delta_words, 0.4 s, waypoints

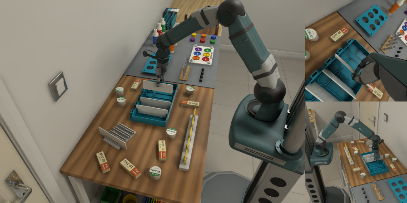R 21 750 1003, -16 80 -58, 21 60 77, 0, tips 17 49 121, 18 61 108, 6 44 74. Base. Camera 866, -1 65 76, 100 1 0

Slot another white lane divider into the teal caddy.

R down 7 near 1 tipaway 1t502509496i500497500m499500500 B500500500
